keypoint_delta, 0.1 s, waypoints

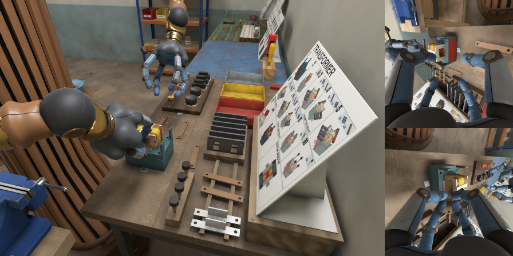R -157 399 511, 16 72 67, 81 -49 33, 19, tips 0 -19 178, 20 2 178, 2 19 178, -20 -3 178. L -104 357 750, -17 71 -69, -57 50 65, 90, tips 0 55 179, 55 0 179, 0 -55 179, -55 0 179. Base. Camera 542, 0 58 82, 100 0 0

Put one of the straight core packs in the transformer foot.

R497500503516474525492486512t500503498i495498497m498495498r506503497 L501499499497504507500501498t500499500i500500500m500500500r500500500 B500500500
